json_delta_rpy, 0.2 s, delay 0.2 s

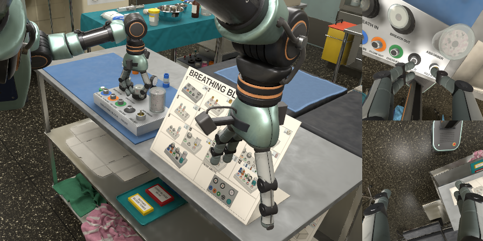R 409 -387 363, 0 0 -100, 0 100 0, 126, tips 0 -75 146, 12 74 147, -12 74 147. L 443 397 131, 0 0 -100, 66 -75 0, 31, tips 0 25 146, 12 -24 147, -12 -23 146. Base. Camera 147 -774 736, 32 80 -51, 94 -34 6

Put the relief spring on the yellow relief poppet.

{"right": {"position": {"x": 0.1, "y": -1.0, "z": -0.3}}, "left": {"position": {"x": -0.1, "y": -0.8, "z": 0.4}, "grip": 0.25}, "base": {"forward": -1.6, "left": 55.6, "turn_left": 0.0}}
